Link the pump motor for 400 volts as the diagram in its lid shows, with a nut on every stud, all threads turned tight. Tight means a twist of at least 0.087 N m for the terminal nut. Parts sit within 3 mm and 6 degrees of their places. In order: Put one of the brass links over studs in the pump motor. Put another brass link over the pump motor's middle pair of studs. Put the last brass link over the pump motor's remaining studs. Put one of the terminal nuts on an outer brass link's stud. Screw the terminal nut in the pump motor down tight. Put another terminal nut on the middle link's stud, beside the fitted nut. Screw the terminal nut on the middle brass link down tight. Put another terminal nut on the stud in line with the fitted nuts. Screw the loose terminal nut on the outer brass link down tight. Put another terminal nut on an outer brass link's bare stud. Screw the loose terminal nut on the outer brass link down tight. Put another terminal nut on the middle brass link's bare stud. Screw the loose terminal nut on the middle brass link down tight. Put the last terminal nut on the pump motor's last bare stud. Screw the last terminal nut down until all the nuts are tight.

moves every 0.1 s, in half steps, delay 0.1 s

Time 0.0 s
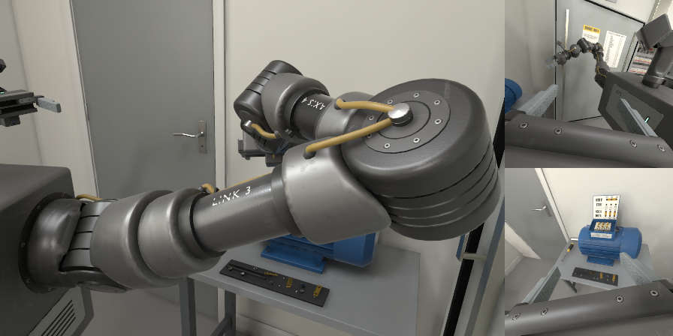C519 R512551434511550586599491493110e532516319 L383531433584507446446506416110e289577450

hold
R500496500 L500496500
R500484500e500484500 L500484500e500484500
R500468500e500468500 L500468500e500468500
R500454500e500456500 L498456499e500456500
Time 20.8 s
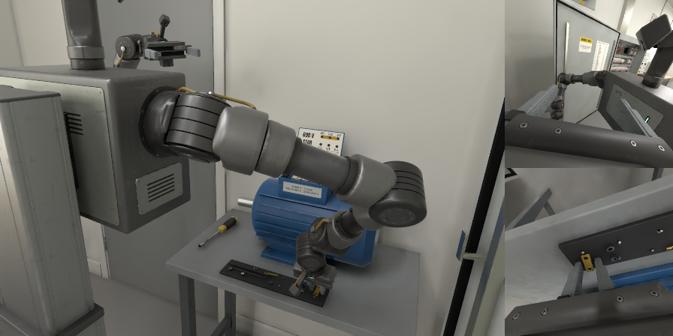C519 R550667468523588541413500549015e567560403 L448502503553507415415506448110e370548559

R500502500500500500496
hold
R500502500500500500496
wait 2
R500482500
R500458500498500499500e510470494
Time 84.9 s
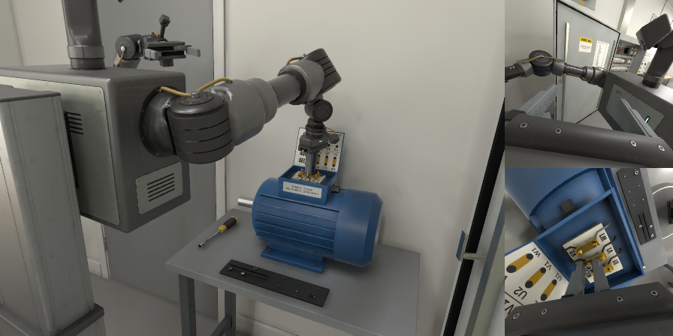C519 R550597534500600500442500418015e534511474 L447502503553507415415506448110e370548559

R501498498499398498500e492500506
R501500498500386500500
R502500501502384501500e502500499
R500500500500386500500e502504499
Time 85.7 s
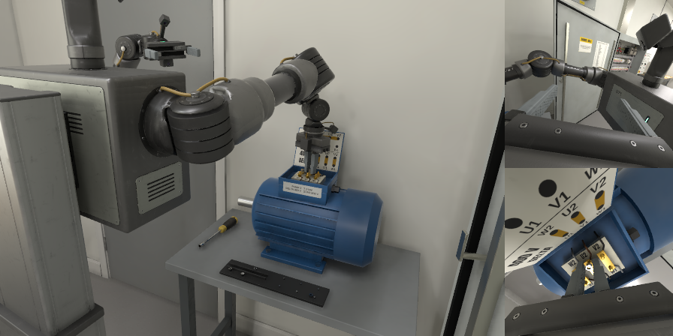C519 R550597533500600500580500440015e533511475 L448502503553507415415506448110e370548559

R500500500500410500493e500502500
R500500500500450500500
hold
hold
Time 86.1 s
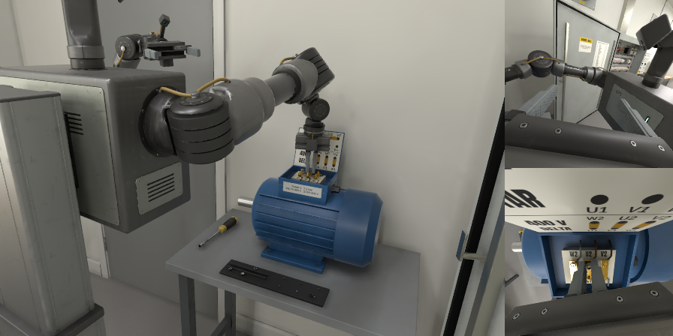C519 R550597533500600500598500479010e533511475 L448502503553507415415506448110e370548559

hold
R498500499500500500497
hold
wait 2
R498502499500516500500
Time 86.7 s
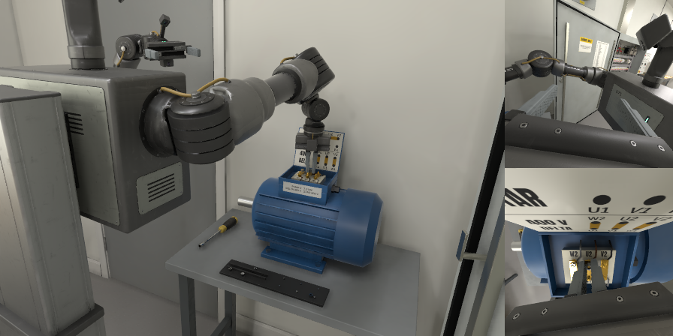C519 R550597533500600500598500478009e533511475 L448502503553507415415506448110e370548559

R498504499500536500500
R498504499499566502500
R498504499499590502500
R498504499500604500500
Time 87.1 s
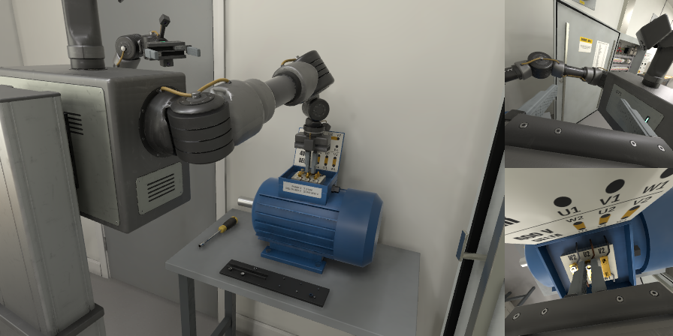C519 R550597533500600500580500440009e533514475 L448502503553507415415506448110e370548559

R498504499500608500500e504512499
R498504499500606500500e502502499
R498502499500606500500e500500500
R498502499499608502500e500500500
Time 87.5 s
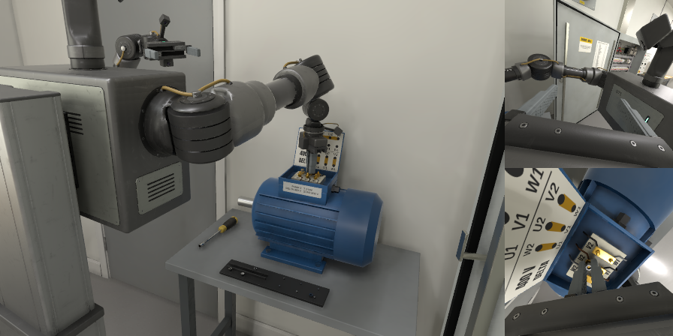C519 R550597533500600500506500400009e533515475 L448502503553507415415506448110e370548559

R498502499499606502500e500502500
R498502499500606500500e500500500
R498502499500608500500e500500500
R498502499499606502500e502502499
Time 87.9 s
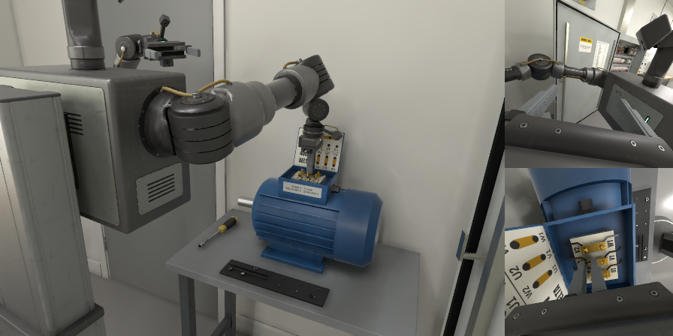C519 R550597533500600500435500424009e533515475 L448502503553507415415506448110e370548559

R498502499499606502500e497504503
R498502499500606500500e497504503
R498502499500606500500e500500500
R498502499500604500500e500500500
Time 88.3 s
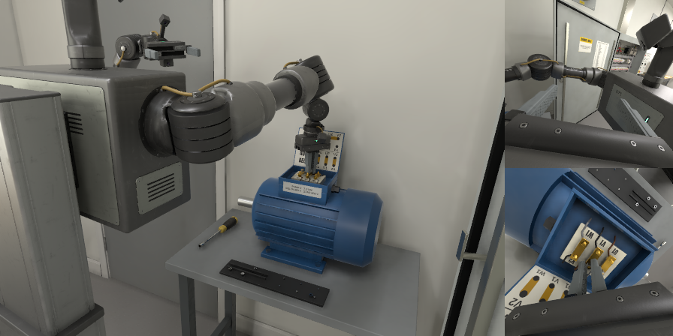C519 R550597533500600500402500482009e533515475 L448502503553507415415506448110e370548559

R498502499499604502500e500500500
R498502499499606502500e500500500
R498502499500606500500
R498502499500608500500e499508502
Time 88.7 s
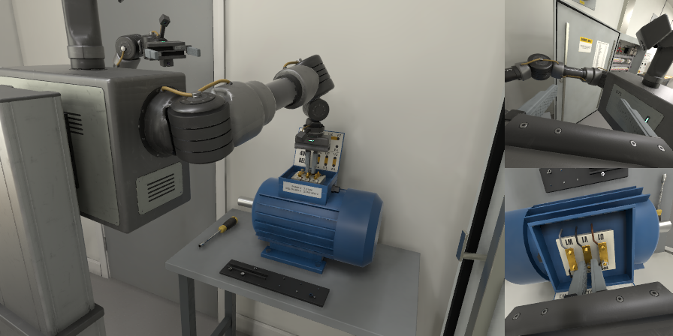C519 R550597533500600500422500562009e533516475 L448502503553507415415506448110e370548559

R498502499499600502506
R498500499499566502500
R500500500500520500500
R500498500500460500500
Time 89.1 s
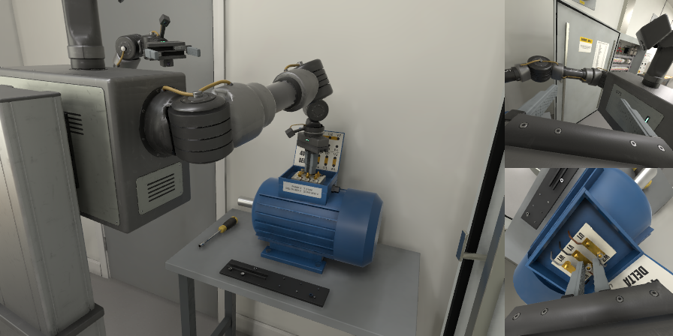C519 R550597534500600500448500585015e533517475 L448502503553507415415506448110e370548559

R501498498500412500500
R500498500500388500500
R500500500500386500500
R500500500500386500500
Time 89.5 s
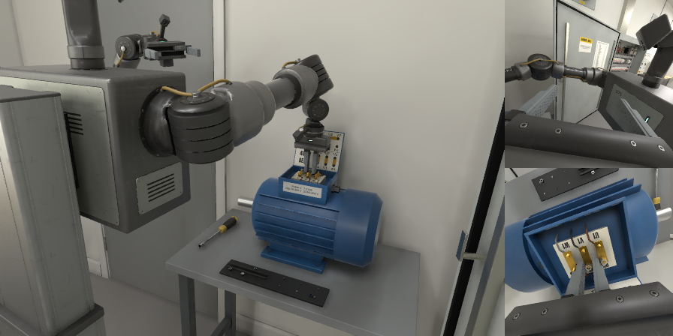C519 R549597534500600500406500533015e533514475 L448502503553507415415506448110e370548559

R501500498502384501500
R500498500502386501500e501486496
R501500498500384500500e500498500
R500498500500386500500
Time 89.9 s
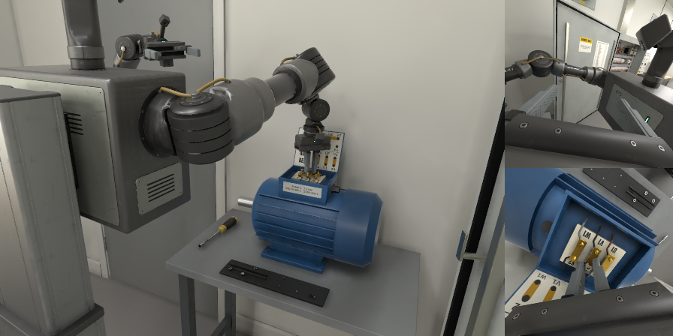C519 R550597533500600500418500443015e533512474 L448502503553507415415506448110e370548559

R500500500500386500500e500500500
R500500500500386500500e500504500
R500500500500384500500e500502500
R500498500502384501500e502500499
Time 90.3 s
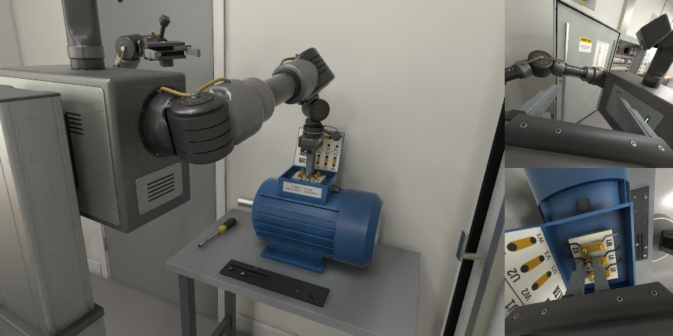C519 R550597533500600500477500403015e533511475 L448502503553507415415506448110e370548559

R500500500502384501500e502500499
R500500500500384500500e498500501
R500498500501384498500e498498501
R500500500501384498500e500500500
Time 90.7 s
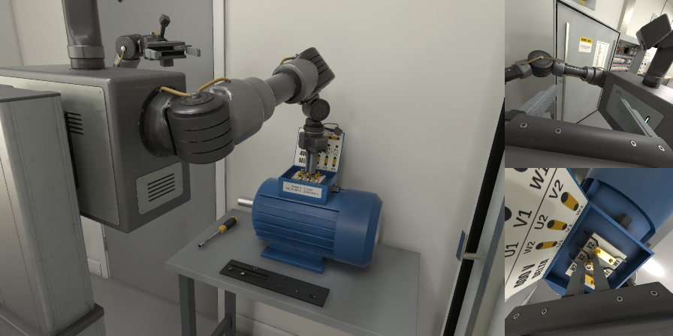C519 R550597533500600500557500418015e533511475 L448502503553507415415506448110e370548559

R500500500500384500500e503500497
R500500500500384500500e500500500
R500500500500392500493
R500500500500430500500e500500500
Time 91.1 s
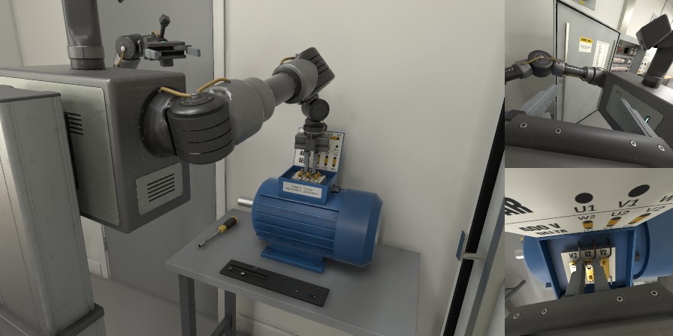C519 R550597533500600500600500493010e533511475 L448502503553507415415506448110e370548559

R498500499500470500500
hold
R498500499499498502497
hold
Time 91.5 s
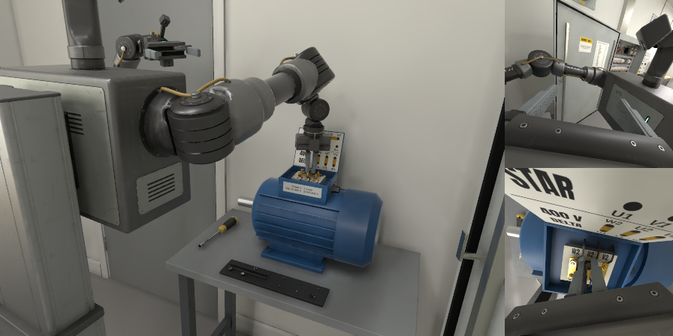C519 R550597533500600500600500500009e533511475 L448502503553507415415506448110e370548559

R498500499500500500500
hold
hold
R498500499500548500500
R498500499500594500500
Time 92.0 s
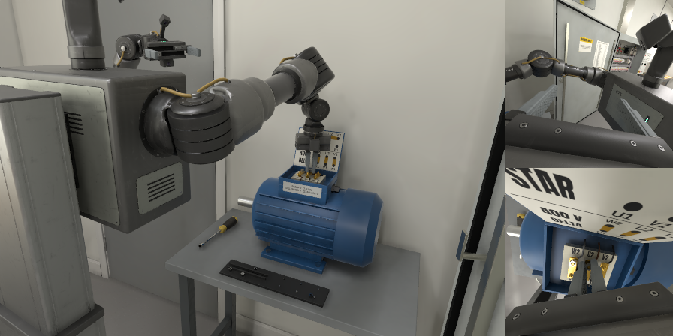C519 R550597533500600500599500488009e533512475 L448502503553507415415506448110e370548559

R498500499500616500500
R498500499500618500500e504514499
R498500499500618500500
R498500499499616502500e502502499
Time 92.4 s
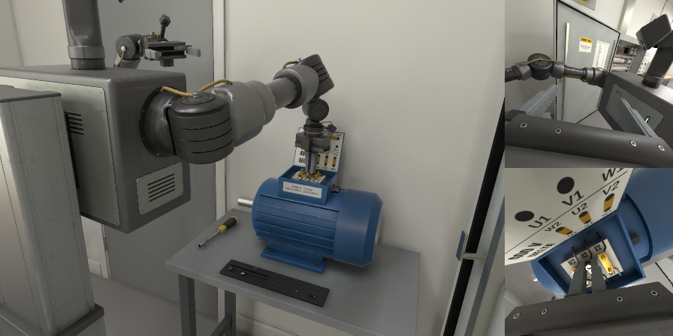C519 R550597533500600500549500413009e533515475 L448502503553507415415506448110e370548559

R498500499499616502500
R498500499500616500500e500500500
R498500499500616500500e503496497
R498500499500616500500e503496497
